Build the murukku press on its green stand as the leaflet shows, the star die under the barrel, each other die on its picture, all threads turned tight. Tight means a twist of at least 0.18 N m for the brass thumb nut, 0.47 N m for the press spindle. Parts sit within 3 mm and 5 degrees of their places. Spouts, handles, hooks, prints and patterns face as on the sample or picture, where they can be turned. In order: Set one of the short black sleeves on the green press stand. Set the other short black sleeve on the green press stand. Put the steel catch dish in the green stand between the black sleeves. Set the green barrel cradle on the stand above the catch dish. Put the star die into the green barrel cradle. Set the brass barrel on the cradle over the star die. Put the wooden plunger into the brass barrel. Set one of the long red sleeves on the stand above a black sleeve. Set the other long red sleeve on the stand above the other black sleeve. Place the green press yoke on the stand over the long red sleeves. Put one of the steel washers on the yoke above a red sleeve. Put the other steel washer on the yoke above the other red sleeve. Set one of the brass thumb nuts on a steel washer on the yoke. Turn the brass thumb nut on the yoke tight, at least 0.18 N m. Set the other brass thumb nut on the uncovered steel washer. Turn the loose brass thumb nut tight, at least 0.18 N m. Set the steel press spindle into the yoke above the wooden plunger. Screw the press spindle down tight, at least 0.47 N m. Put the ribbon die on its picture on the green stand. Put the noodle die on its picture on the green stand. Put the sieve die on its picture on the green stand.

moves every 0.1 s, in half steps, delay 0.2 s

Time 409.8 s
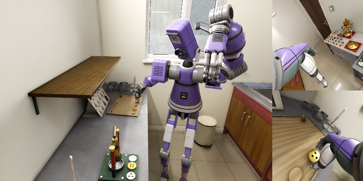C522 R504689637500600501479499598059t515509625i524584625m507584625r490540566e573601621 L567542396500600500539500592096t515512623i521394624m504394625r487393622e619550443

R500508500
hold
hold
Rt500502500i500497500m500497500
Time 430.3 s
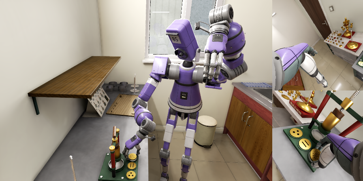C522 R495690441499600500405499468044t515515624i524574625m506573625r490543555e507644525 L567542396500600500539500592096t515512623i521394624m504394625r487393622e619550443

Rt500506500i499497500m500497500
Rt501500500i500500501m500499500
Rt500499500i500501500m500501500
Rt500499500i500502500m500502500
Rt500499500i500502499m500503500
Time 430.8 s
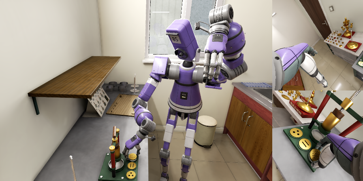C522 R495690441499600500405499468047t515513625i524575626m506574625r490543555e507644525 L567542396500600500539500592096t515512623i521394624m504394625r487393622e619550443

Rt500498499i500503499m500504500
Rt500495500i500507500m500511501r500499504
Rt500497500m500511500r500498506
Rt500499500m500506500r500497507
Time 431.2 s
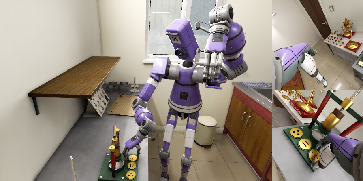C522 R495690441499600500405499468058t515509624i524581625m506582625r490542558e507644525 L567542396500600500539500592096t515512623i521394624m504394625r487393622e619550443

Rt500501500m500500499r500499505
Rm500498500r500500504
hold
hold
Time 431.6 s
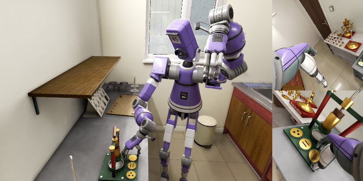C522 R495690441499600500405499468059t515509624i524583625m506584625r490540564e507644525 L567542396500600500539500592096t515512623i521394624m504394625r487393622e619550443

R500488500r500500501
R503476499
R513462499
R524452500
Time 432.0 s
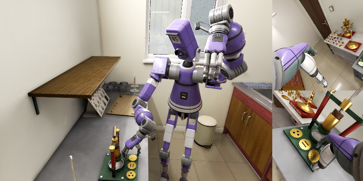C522 R495686441499600500405499468059t515509624i524583625m506584625r490540566e506644524 L567542396500600500539500592096t515512623i521394624m504394625r487393622e619550443

R536436497e500490483
R541428496e501488474
R537434498
R532444500
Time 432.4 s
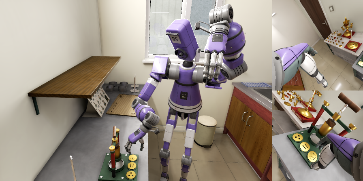C522 R502674441499600499405499468059t515509624i524583625m506584625r490540566e506642521 L567542396500600500539500592096t515512623i521394624m504394625r487393622e619550443

R520462499
R511478498
R506490499
hold
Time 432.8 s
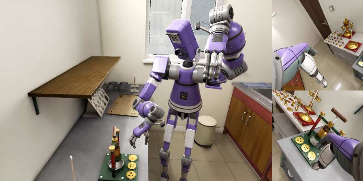C522 R507665441499600500405499468059t515509624i524583625m506584625r490540566e507641517 L567542396500600500539500592096t515512623i521394624m504394625r487393622e619550443

hold
hold
hold
hold
